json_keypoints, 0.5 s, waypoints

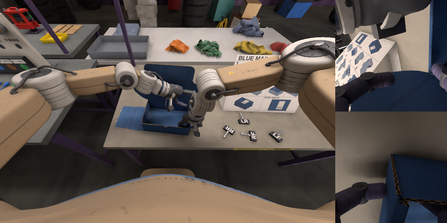R 359 -106 23, 9 5 -99, -1 100 5, 5, tips 0 -12 128, 0 10 130. L 436 -118 151, 8 -84 -53, 19 54 -82, 47, tips 0 60 147, 0 -3 129. Base. Head 0 55. Camera 95 0 552, 57 0 -82, 0 -100 0
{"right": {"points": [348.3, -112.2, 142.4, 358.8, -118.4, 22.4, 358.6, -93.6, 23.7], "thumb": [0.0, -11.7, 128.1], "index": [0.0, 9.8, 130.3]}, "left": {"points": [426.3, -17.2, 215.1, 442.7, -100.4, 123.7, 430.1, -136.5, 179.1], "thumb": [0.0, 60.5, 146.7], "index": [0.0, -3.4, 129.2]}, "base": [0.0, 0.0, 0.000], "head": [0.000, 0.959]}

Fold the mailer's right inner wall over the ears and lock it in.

{"right": {"points": [348.3, -111.8, 141.0, 358.9, -115.8, 21.1, 358.6, -95.4, 22.1], "thumb": [0.0, 2.1, 118.6], "index": [0.0, -11.2, 117.2]}, "left": {"points": [426.0, -16.1, 215.8, 441.4, -102.1, 128.9, 430.8, -132.5, 175.5], "thumb": [0.0, 56.7, 146.9], "index": [0.0, 0.7, 128.3]}, "base": [-0.1, 0.0, 0.000]}
